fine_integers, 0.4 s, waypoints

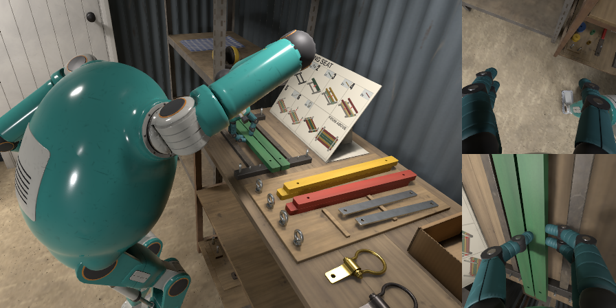R 462 -52 862, 35 -11 -93, -88 29 -37, 17, tips 0 -18 144, 12 17 145, -12 17 145. L 163 372 583, 51 0 -86, 0 -100 0, 126, tips 0 75 145, 12 -74 147, -12 -74 147. Base. Camera -251 -755 1441, 56 62 -55, 75 -66 3
46216,-5241,86229,-16896,23372,-4481,1738,0,-1756,14374,1151,1692,14489,-1152,1691,14501,16255,37216,58273,30276,-51,8285,12610,0,7513,14545,1152,-7406,14654,-1152,-7406,14654,0,0,0

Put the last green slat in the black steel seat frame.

46231,-5245,86229,-16901,23404,-4428,2208,0,-1985,14376,1152,1913,14496,-1152,1912,14509,16276,37215,58293,30180,46,8353,12610,0,7516,14544,1152,-7410,14652,-1151,-7410,14652,-52,33,0
